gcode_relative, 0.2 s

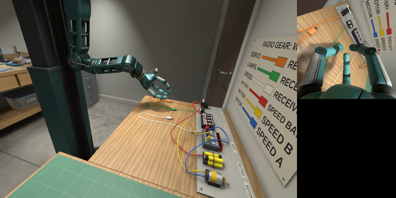R 464 14 86, 85 -15 -50, 9 -89 44, 19, tips 0 -18 152, 15 9 152, -15 9 152. Base. Camera 457 -636 353, -12 90 -42, 99 15 5

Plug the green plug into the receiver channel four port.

G91 G1 X2.5 Y-0.8 Z-9.1 A0.0 B0.0 C0.0 S19.9
